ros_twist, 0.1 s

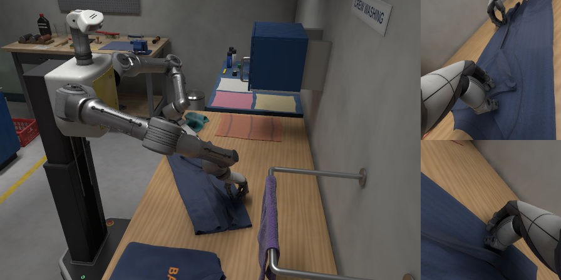R 683 -118 819, 1 0 -100, 91 42 1, 12, tips 16 36 134, 24 64 135, 6 64 135, -11 65 132. L 432 200 821, 1 -1 -100, -92 39 -1, 30, tips 15 -28 134, 25 -74 136, 7 -74 135, -11 -74 131. Base. Camera 678 -1228 1749, -8 86 -51, 100 10 1

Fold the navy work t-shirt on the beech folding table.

right_twist: {linear: {x: 0.001, y: 0.004, z: 0.003}, angular: {x: 0.00, y: 0.03, z: 0.01}}
right_gripper: {position: 0.012}
right_thumb: {thumb_x: 0.000, thumb_y: 0.000, thumb_z: 0.000}
right_index: {index_x: 0.000, index_y: 0.000, index_z: 0.000}
right_middle: {middle_x: 0.009, middle_y: 0.003, middle_z: 0.012}
right_ring: {ring_x: 0.000, ring_y: 0.000, ring_z: 0.000}
left_twist: {linear: {x: -0.005, y: 0.002, z: 0.000}, angular: {x: 0.00, y: 0.00, z: 0.00}}
left_gripper: {position: 0.031}
left_thumb: {thumb_x: 0.000, thumb_y: 0.000, thumb_z: 0.000}
left_index: {index_x: 0.000, index_y: 0.000, index_z: 0.000}
left_middle: {middle_x: 0.000, middle_y: 0.000, middle_z: 0.000}
left_ring: {ring_x: 0.000, ring_y: 0.000, ring_z: 0.000}
cmd_vel: {linear: {x: 0.000, y: 0.000}, angular: {z: 0.00}}
